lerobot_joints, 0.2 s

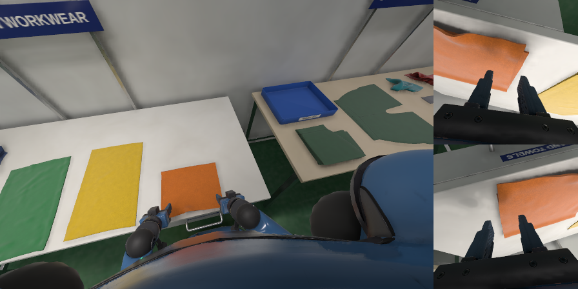R joints -44 -38 141 -15 -70 43, 294 -88 890, 56 19 -81, -8 98 17, 44. L joints -12 -45 143 -4 -61 14, 298 182 888, 59 -7 -80, 0 100 -9, 44. Torso joints 681. Base. Head -12 55. Camera 101 -15 1596, 56 -12 -82, -21 -98 0
{"right_j1.pos": -43.7, "right_j2.pos": -38.2, "right_j3.pos": 140.8, "right_j4.pos": -15.3, "right_j5.pos": -69.6, "right_j6.pos": 43.0, "right_grip.pos": 47, "left_j1.pos": -11.9, "left_j2.pos": -45.5, "left_j3.pos": 142.6, "left_j4.pos": -3.5, "left_j5.pos": -60.7, "left_j6.pos": 14.2, "left_grip.pos": 46, "t1.pos": 681.4, "forward.pos": 0.0, "left.pos": 0.0, "turn_left.pos": 0.0, "pan.pos": -12.1, "tilt.pos": 55.0}

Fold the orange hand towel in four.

{"right_j1.pos": -44.4, "right_j2.pos": -38.2, "right_j3.pos": 140.9, "right_j4.pos": -15.9, "right_j5.pos": -69.9, "right_j6.pos": 43.7, "right_grip.pos": 47, "left_j1.pos": -11.3, "left_j2.pos": -45.8, "left_j3.pos": 142.7, "left_j4.pos": -3.0, "left_j5.pos": -60.3, "left_j6.pos": 13.4, "left_grip.pos": 46, "t1.pos": 681.4, "forward.pos": -1.8, "left.pos": 2.3, "turn_left.pos": -0.3, "pan.pos": -12.1, "tilt.pos": 55.0}
